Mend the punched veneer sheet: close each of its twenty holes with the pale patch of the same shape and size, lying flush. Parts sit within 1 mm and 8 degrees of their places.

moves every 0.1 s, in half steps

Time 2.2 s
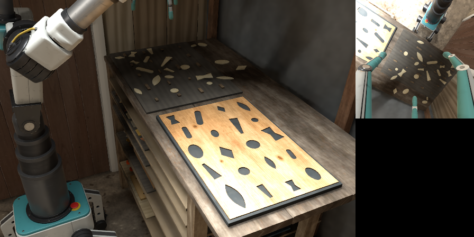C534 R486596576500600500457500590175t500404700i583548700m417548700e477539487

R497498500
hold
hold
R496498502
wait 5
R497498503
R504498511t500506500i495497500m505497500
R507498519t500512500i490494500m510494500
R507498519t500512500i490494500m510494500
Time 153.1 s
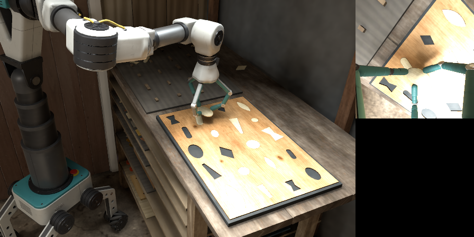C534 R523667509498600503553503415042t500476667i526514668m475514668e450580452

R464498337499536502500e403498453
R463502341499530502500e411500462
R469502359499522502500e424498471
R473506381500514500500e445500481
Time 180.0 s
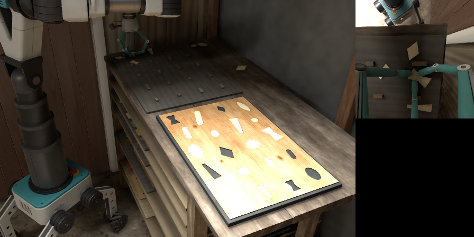C534 R448679648500600497513503599018t500486666i514508667m486508668e492589572

hold
Rt500502499i494497497m506497497
Rt500503498i493497496m507497496
Ri492496496m508496496
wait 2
R498492499
R498480499t500503499i493497497m507497497
R502460491500498500500i494497497e509476484
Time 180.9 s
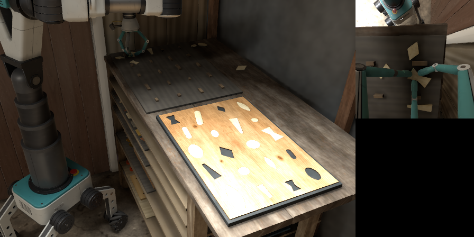C534 R448678648500600496513504599018t500486666i514507667m485507667e492588572

R511444475500496500500i494498497m506498497e515466468
R534444437500492500500t500502499e529464424
R559456398500486500500e535474383
R580472371500484500500e536482349
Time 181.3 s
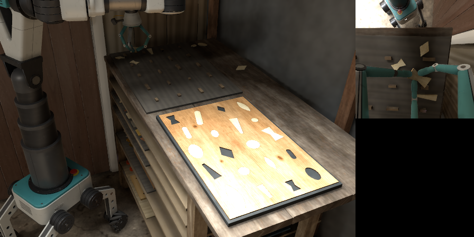C534 R453670639500600497509503600018t500486666i514507667m485507667e496583562

R589482363500482500500e528486334
R594490364497482500500
R594494367497482500500i495498498m505498498
R594496367497482500500
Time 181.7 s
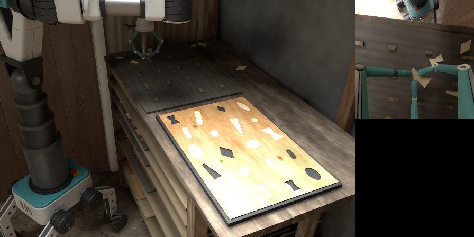C534 R469668616500600497498503600018t500486666i514507667m485507667e499581533

R594498367498482499500
R591498364498480499500
R588498362498480499500
R582498359498480499500
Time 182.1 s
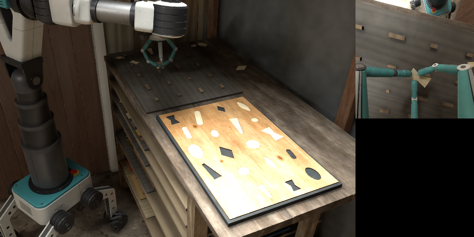C534 R485668593500600497487503599018t500486666i514507667m485507667e494581505

R576498357498482499500
R566498351498482499500
R557496346498482499500
R542496341498480499500e403500371
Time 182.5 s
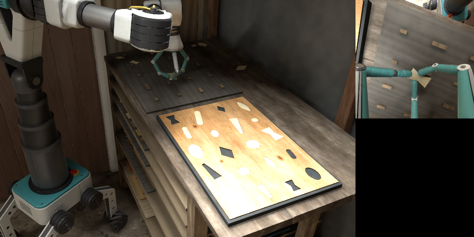C534 R498668567501600497476503597018t500486666i514507667m485507667e481581480

R531496339498480499500e393502379
R518498338498482499500e383506385
R507498336498482499500
R494500336498484499500
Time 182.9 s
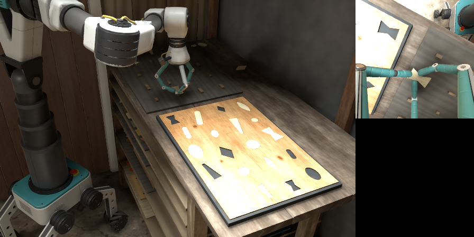C534 R503668539501600497465503594018t500486666i514507667m485507667e461581459

R487500341498486499500e366488416
R482504355499490502500e381492436
R481506378e399496452
R485514416
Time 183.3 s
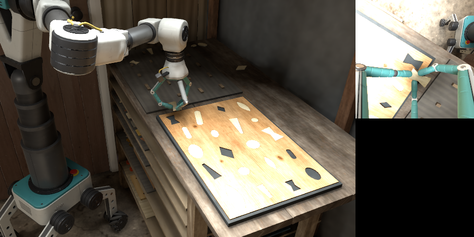C534 R500669514501600498459503591018t500486666i514507667m485507667e440579447

R491520450498498499500
R494522476
R498518490
hold
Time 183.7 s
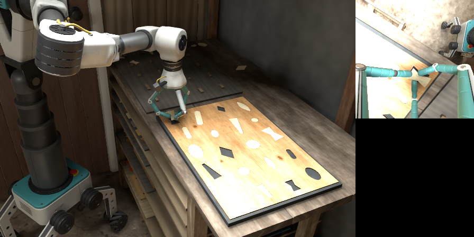C534 R499672507502600497458503591018t500486666i514507667m485507667e434578445

hold
hold
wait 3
R499498504
hold
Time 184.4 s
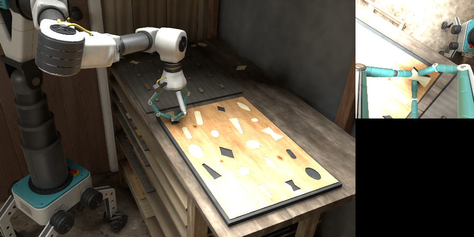C534 R499673507502600497458504591018t500486666i514507667m485507667e435578445

hold
hold
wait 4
R499504502
R499510502
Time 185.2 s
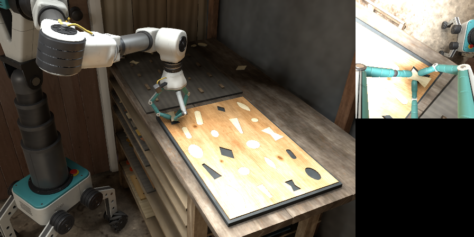C534 R499673507502600497458504591018t500486666i514507667m485507667e435578445

R499514502
R499514502500502500500
R497510500
R497506500
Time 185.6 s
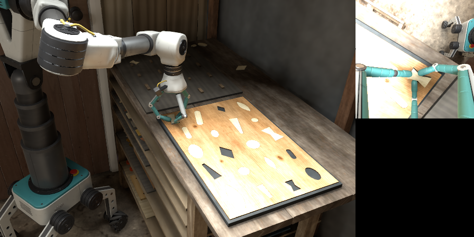C534 R499676507502600497459503591018t500486666i514507667m485507667e436578445

hold
hold
R499498502
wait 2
Rt500501499i497499499m503499499
Rt500499500i499500500m501500500
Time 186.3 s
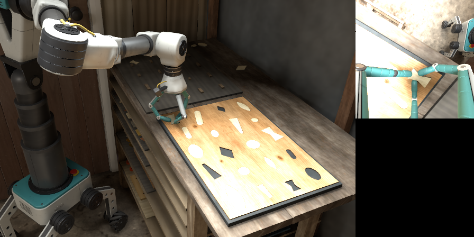C534 R499676507502600497459503591018t500486666i514507667m485507668e436578445

Ri501501500m499501500
Rt500498500i502501500m498501500
Rt500497500i503501500m497502500
Rt500498500i502501500m498501500
hold
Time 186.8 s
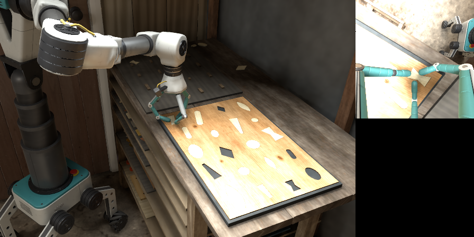C534 R499676507502600497459503591024t500483666i517509667m483509667e436578445

hold
R499496502
hold
R499494502t500499500
Rt500499501i500501500
Rt500498501
Rt500499501
Rm500501500
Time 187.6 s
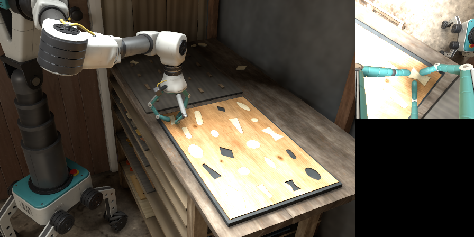C534 R499676507502600497459503591026t500481667i517509667m483510667e436578445

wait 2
R497486500t500495500i504502500m497502500e500504500
R498476506e500506500
R505466525500496500500e516508506
R511464552500494500500
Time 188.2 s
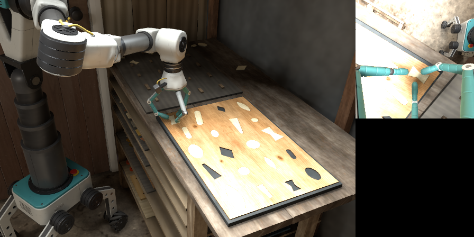C534 R499673508502600497458503591034t500476667i520511667m480511668e436579445

R517468597500490500500
R517474633500486500500e610506553
R511482658500482500500e629510572
R504488667500482500500e632508585
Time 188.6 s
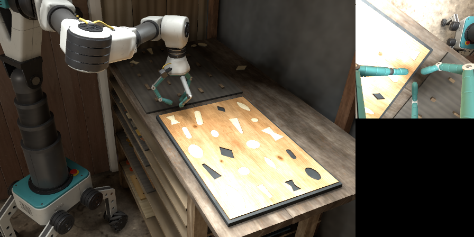C534 R503668527502600497452503588034t500476667i521511667m480512668e452580453

R491492667500482500500e628508597
R481494666500480500500e619506603
R468496663500480500500
R458498659502480501500
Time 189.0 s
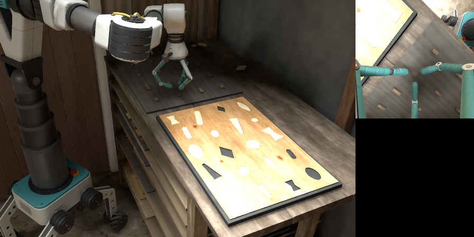C534 R501668556502600497442504581034t500476667i521511667m480512668e474581471

R445498656502480501500
R434498652503478500500
R423498647501478498500
R414496642501480498500e562498636
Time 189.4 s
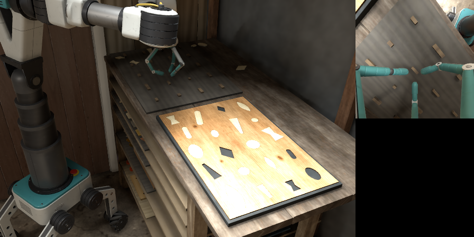C534 R491668582503600497432504573034t500476667i521511667m480512668e490581494

R405496634502480501500
R397496628502480501500
R390498624502480501500
R385498620502480501500e518504656
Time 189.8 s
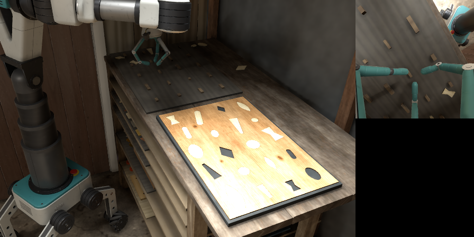C534 R474667605503600497424504565034t500476667i521511667m480512668e498581521

R381498616502480501500e508500655
R376498612503480500500e496498658
R373502607501482498500
R376504604500484500500
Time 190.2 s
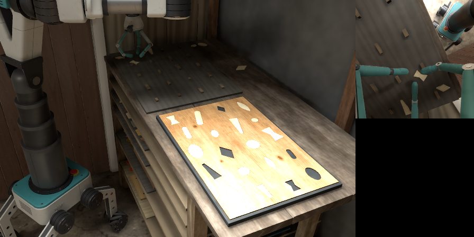C534 R454668625503600498417504556034t500476667i521511667m480512668e498581550

R386510592502488501500
R404514578
R432518555
R456522533502498501500
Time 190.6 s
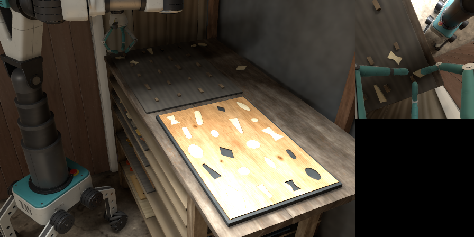C534 R437670640503600498414504551034t500476667i521511667m480512668e492584572

R478522516
R490518505
hold
hold
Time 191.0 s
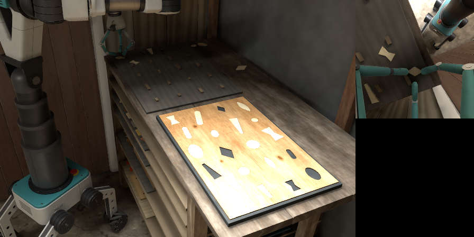C534 R434674642503600498414503551034t500476667i521511667m480512668e491587574

hold
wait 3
R497498497
hold
hold
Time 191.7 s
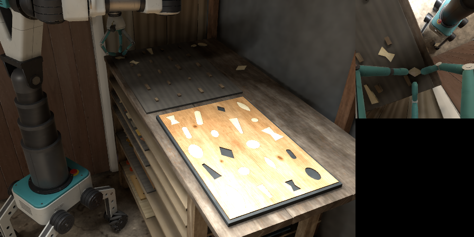C534 R434674642503600498414503551034t500476667i521511667m480512668e491587574

hold
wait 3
R497506497
R497514495
R497520495498498499500
